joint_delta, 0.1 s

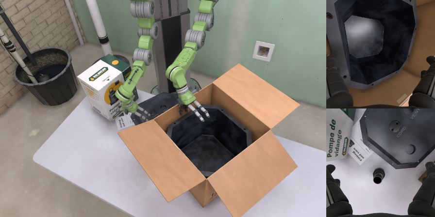R joints 33 -9 58 49 51 -140 -31, 396 -420 189, -19 6 -98, 62 78 -7, 126, tips 18 -100 128, 18 100 130, -18 102 129, -18 -102 129. L joints -40 36 41 24 2 -99 -91, 656 -124 345, 51 19 -84, 79 28 55, 126, tips 19 101 127, 18 -98 132, -18 -100 131, -18 102 129. Torso joints 604. Camera 1373 -422 1387, -62 12 -78, 30 95 -9

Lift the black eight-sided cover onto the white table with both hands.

Rt500498500i500502498m500501499r500499500 L486475525508509479516500t500501500i500491492m500494494r500500500
